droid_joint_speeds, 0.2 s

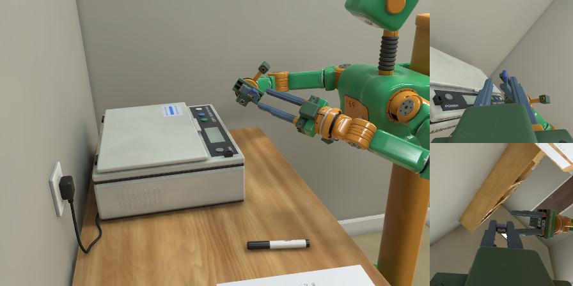R joints 82 31 -75 80 1 31 -127, 465 72 273, 19 96 22, -79 28 -54, 17. L joints 30 74 -17 121 138 -14 -4, 442 129 273, 66 -73 18, -60 -37 71, 30. Torso joints 610. Camera 734 1009 571, -16 -90 -40, -98 20 -4

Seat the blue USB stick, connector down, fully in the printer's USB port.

[0.00, 0.00, 0.00, 0.00, 0.00, 0.00, 0.00, 1.00, 1.43, -0.14, -1.44, -0.11, -0.66, 0.30, 0.75, 0.63, 0.000]
